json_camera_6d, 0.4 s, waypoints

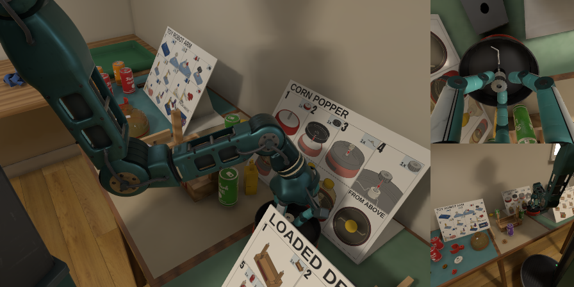R 164 173 719, 1 80 61, -99 -9 13, 29, tips 0 -23 152, 18 11 151, -20 12 152. Base. Camera 1455, -1 -80 -60
{"arm": {"position": [0.164, 0.173, 0.719], "rotation": [-0.156, 0.599, -0.786, -0.988, -0.089, 0.128], "gripper": 0.029, "thumb": [0.000, -0.023, 0.152], "index": [0.018, 0.011, 0.151], "middle": [-0.020, 0.012, 0.152]}, "base": [0.000, 0.000, 0.000]}

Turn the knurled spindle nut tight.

{"arm": {"position": [0.166, 0.168, 0.726], "rotation": [-0.159, 0.596, -0.787, -0.987, -0.090, 0.131], "gripper": 0.028, "thumb": [0.000, -0.022, 0.152], "index": [0.018, 0.011, 0.151], "middle": [-0.019, 0.011, 0.152]}, "base": [0.000, 0.000, 0.000]}
